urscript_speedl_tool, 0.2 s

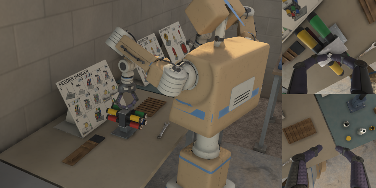R 309 652 1782, -21 94 27, 80 0 60, 34, tips 0 -26 146, 0 25 146. L -45 765 1449, 0 100 0, 91 0 42, 7, tips 0 13 130, 0 -11 131. Base. Camera 894, 2 43 90, 100 -4 0

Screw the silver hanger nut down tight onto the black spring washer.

speedl(in_tool([0.000, 0.000, 0.000, 0.00, 0.00, 0.00]), a=5) # right
rq_move(187) # right
set_thumb([0.000, 0.000, 0.000]) # right
set_index([0.000, 0.000, 0.000]) # right
speedl(in_tool([-0.001, 0.000, 0.002, 0.01, 0.00, 2.16]), a=5) # left
rq_move(255) # left
set_thumb([0.000, 0.000, 0.000]) # left
set_index([0.000, 0.000, 0.000]) # left
set_base([0.000, 0.000, 0.00])
